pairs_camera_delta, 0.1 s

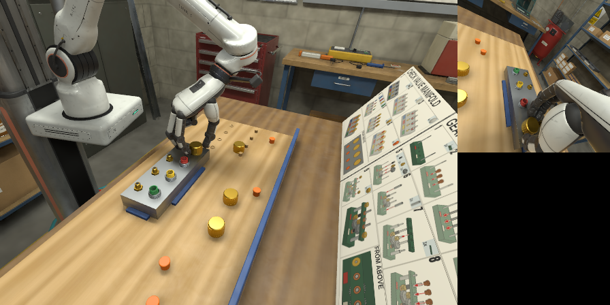R -94 -23 675, -6 81 58, -89 22 -39, 39, tips 21 36 176, 34 97 178, 9 96 177, -14 58 87, -31 58 78. Base. Camera 454, 6 -81 -58

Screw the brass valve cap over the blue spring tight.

position x=+0 y=-2 z=+0 rotation rx=+1.4 ry=-22.7 rz=-15.5 grip=+1 thumb thumb_x=+0 thumb_y=+0 thumb_z=+0 index index_x=+0 index_y=+0 index_z=+0 middle middle_x=+0 middle_y=+0 middle_z=+0 ring ring_x=+0 ring_y=+0 ring_z=+3 little little_x=+1 little_y=-2 little_z=+6 | base forward=+0 left=+0 turn_left=+0.0
